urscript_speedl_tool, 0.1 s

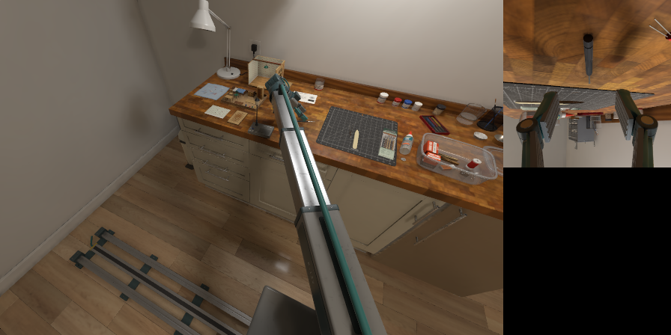R 271 615 894, 72 70 -3, 5 0 100, 60. Camera 665, 0 76 65, 100 0 0

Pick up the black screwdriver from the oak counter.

speedl(in_tool([0.025, 0.009, 0.054, 0.00, 0.00, 0.00]), a=5)
rq_move(181)
